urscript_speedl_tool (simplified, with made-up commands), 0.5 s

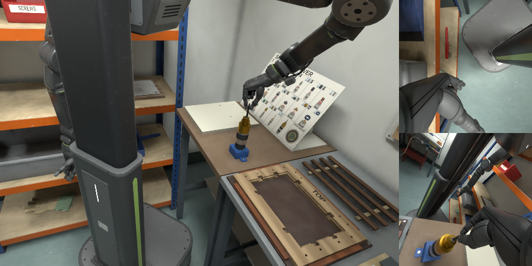R 202 371 751, -2 100 -1, -98 -2 19, 0, tips 13 33 105, 13 46 106, 5 38 54, -8 35 48, -18 35 44. L -480 750 744, -36 58 -73, -12 -81 -58, 81, tips 13 10 103, 18 -89 104, 3 -90 105, -11 -90 102, -24 -88 86. Base. Camera 1375, 5 55 83, 100 -9 0

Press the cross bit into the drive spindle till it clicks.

right: speedl(in_tool([0.000, 0.001, 0.007, 0.00, 0.00, 0.00]), a=5)
right: rq_move(255)
right: set_thumb([0.000, 0.000, 0.000])
right: set_index([0.000, 0.000, 0.000])
right: set_middle([0.000, 0.000, 0.000])
right: set_ring([0.000, 0.000, 0.000])
right: set_little([0.000, 0.000, 0.000])
left: speedl(in_tool([0.000, 0.000, 0.000, 0.00, 0.00, 0.00]), a=5)
left: rq_move(0)
left: set_thumb([0.000, 0.000, 0.000])
left: set_index([0.000, 0.000, 0.000])
left: set_middle([0.000, 0.000, 0.000])
left: set_ring([0.000, 0.000, 0.000])
left: set_little([0.000, 0.000, 0.000])
set_base([0.000, 0.000, 0.000])
